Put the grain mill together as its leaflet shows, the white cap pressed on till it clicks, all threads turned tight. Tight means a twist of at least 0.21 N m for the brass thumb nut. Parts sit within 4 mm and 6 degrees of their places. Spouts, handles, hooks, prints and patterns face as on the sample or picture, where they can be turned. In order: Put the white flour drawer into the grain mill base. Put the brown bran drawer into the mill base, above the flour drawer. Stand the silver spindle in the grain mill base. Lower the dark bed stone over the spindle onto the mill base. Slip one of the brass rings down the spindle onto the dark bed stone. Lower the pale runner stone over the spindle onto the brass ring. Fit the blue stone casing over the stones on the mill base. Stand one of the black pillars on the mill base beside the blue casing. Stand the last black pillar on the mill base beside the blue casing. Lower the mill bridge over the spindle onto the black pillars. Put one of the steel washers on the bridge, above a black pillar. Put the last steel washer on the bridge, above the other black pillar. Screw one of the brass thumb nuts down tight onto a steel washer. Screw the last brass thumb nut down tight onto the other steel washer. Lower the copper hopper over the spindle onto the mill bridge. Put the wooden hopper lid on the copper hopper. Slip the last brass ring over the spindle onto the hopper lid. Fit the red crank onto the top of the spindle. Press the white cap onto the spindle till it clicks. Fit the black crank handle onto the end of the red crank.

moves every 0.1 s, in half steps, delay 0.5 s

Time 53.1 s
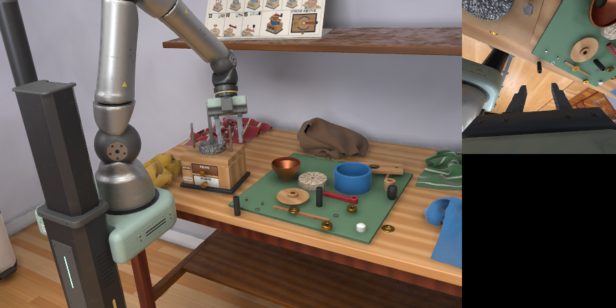C523 R497618535502591458600500503048e443505515

R581562453497486497500
R573564456497484497500
R554564469498482499500
R535558482498482499500
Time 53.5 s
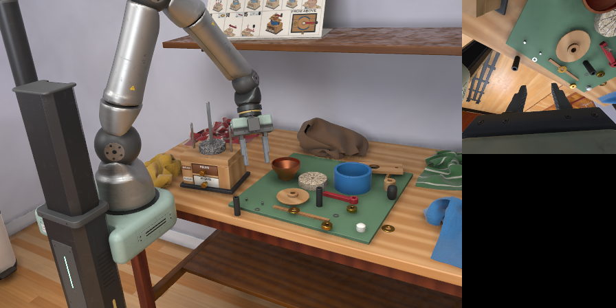C523 R514629523506590458599500515048e459510513

R518536494
hold
hold
hold
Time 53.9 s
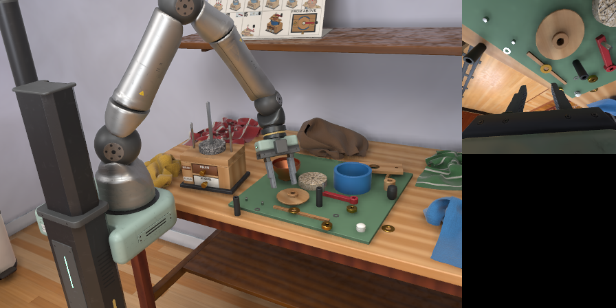C523 R531643512511590457596501527048e475518512

R502520501500498500500e514510496
R503538500
R501538498
R500526500501500498500
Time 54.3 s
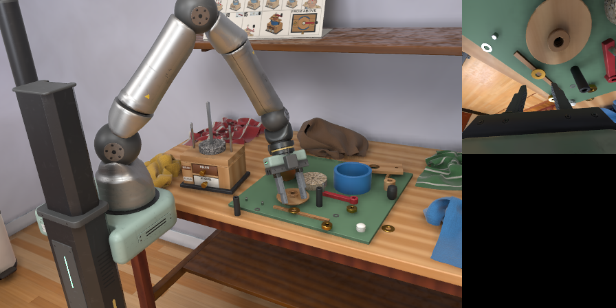C523 R536651509515589457594501534048e482523512

R500514500
R500506500
hold
R499500502500500500478
